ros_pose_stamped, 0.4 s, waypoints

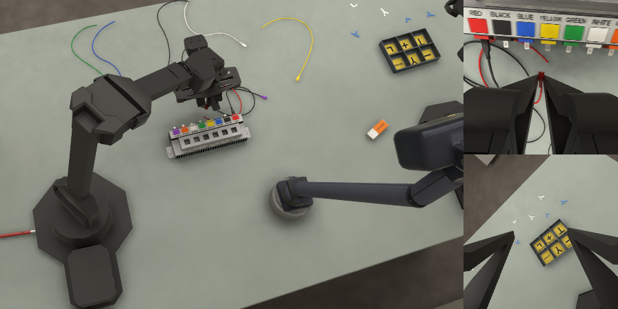R 310 -473 999, 62 1 -78, -43 -83 -35, 66. L 268 142 839, 1 -4 -100, -7 100 -4, 6. Camera -281 384 2057, 31 -21 -93, -25 -96 13
right_pose: {position: {x: 0.3098, y: -0.4731, z: 0.9991}, orientation: {x: -0.903, y: 0.273, z: -0.315, w: 0.101}}
right_gripper: {position: 0.0660}
left_pose: {position: {x: 0.2684, y: 0.1422, z: 0.8387}, orientation: {x: -0.035, y: 0.999, z: -0.021, w: 0.003}}
left_gripper: {position: 0.0065}

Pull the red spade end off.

right_pose: {position: {x: 0.3098, y: -0.4730, z: 0.9991}, orientation: {x: -0.903, y: 0.273, z: -0.315, w: 0.101}}
left_pose: {position: {x: 0.2620, y: 0.1850, z: 0.8212}, orientation: {x: -0.028, y: 0.999, z: -0.014, w: -0.007}}
left_gripper: {position: 0.0017}
